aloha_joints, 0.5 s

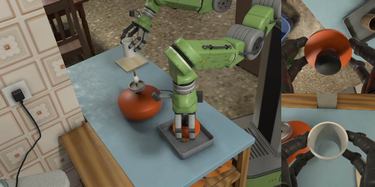R joints -1 -18 54 77 40 -78 90, 630 -118 224, 71 30 -64, 39 -92 0, 48, tips 19 -32 146, 18 32 146, -18 32 146, -18 -32 146. L joints 30 45 12 60 112 158 149, 574 485 246, 0 -1 -100, -38 -92 0, 65, tips 19 41 146, 18 -41 147, -18 -41 146, -18 41 147. Torso joints 810. Base. Camera 762 1087 900, -9 -78 -62, -96 23 -14
[0.531, 0.780, 0.214, 1.041, 1.951, 2.756, 2.594, 0.52, 0.019, 0.041, 0.146, 0.018, -0.041, 0.147, -0.018, -0.041, 0.146, -0.018, 0.041, 0.147, -0.012, -0.315, 0.937, 1.350, 0.706, -1.365, 1.567, 0.38, 0.019, -0.032, 0.146, 0.018, 0.032, 0.146, -0.018, 0.032, 0.146, -0.018, -0.032, 0.146, 0.810, 0.000, 0.000, 0.000]

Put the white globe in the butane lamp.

[0.531, 0.781, 0.208, 1.045, 1.958, 2.750, 2.600, 0.40, 0.019, 0.030, 0.145, 0.020, -0.025, 0.145, -0.016, -0.025, 0.144, -0.016, 0.025, 0.145, -0.267, -0.169, 0.975, 1.274, 0.597, -1.443, 1.777, 0.26, 0.019, -0.024, 0.145, 0.018, 0.019, 0.144, -0.018, 0.018, 0.144, -0.018, -0.018, 0.143, 0.812, 0.000, 0.000, 0.000]
